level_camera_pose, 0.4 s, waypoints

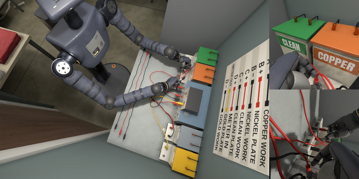R 273 906 262, 78 57 -25, 31 0 95, 4, tips 15 33 124, 16 61 125, 7 43 73, -9 39 65, -22 39 58. L 340 902 386, 26 82 -52, -89 0 -45, 9, tips 15 -30 124, 16 -64 125, 7 -44 74, -10 -41 64, -21 -39 58. Base. Camera 975, -5 97 26, 100 5 0
R568727315578557475531500595004t500500500i500500500m500500500r500500500l500500500 L585725346526582448411500455009t500500500i500500500m500500500r500500500l500500500 B500500500

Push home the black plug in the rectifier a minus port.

R562723312580556480531490595007t500499500i500502500m500501502r500500501l500500502 L585725347526582449411500455011t499501500i499498500m500500499r500501502l500500501
